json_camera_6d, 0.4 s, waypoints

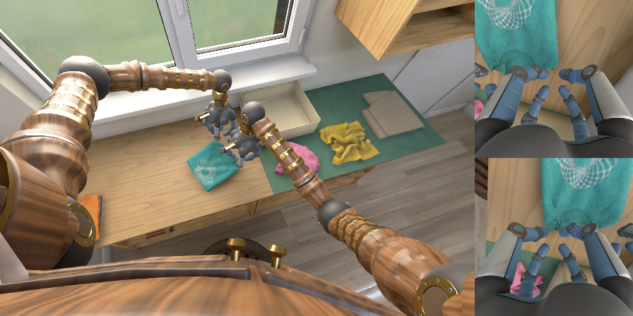R 12 -5 950, -14 50 85, 13 -84 52, 37, tips 0 -28 179, 28 0 178, 0 28 179, -28 0 179. L -86 -124 1013, -9 56 82, -99 -16 0, 35, tips 0 28 179, 28 0 179, -1 -27 179, -28 0 179. Base. Camera 1766, 0 -47 -88
{"right": {"position": [0.012, -0.005, 0.950], "rotation": [-0.981, -0.186, -0.053, 0.132, -0.844, 0.521], "gripper": 0.037, "thumb": [0.000, -0.028, 0.179], "index": [0.028, 0.000, 0.178], "middle": [0.000, 0.028, 0.179], "ring": [-0.028, 0.000, 0.179]}, "left": {"position": [-0.086, -0.124, 1.013], "rotation": [-0.131, 0.811, -0.571, -0.987, -0.159, 0.001], "gripper": 0.035, "thumb": [0.000, 0.028, 0.179], "index": [0.028, 0.000, 0.179], "middle": [-0.001, -0.027, 0.179], "ring": [-0.028, 0.000, 0.179]}, "base": [0.000, 0.000, 0.000]}

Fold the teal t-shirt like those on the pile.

{"right": {"position": [0.001, 0.001, 0.937], "rotation": [-0.991, -0.123, 0.059, 0.136, -0.873, 0.468], "gripper": 0.037, "thumb": [0.000, -0.029, 0.179], "index": [0.029, 0.000, 0.179], "middle": [0.000, 0.028, 0.179], "ring": [-0.029, 0.000, 0.179]}, "left": {"position": [-0.100, -0.122, 1.002], "rotation": [-0.131, 0.874, -0.468, -0.991, -0.115, 0.064], "gripper": 0.036, "thumb": [0.000, 0.029, 0.179], "index": [0.028, 0.000, 0.179], "middle": [0.000, -0.027, 0.179], "ring": [-0.028, 0.000, 0.179]}, "base": [0.000, 0.000, 0.000]}
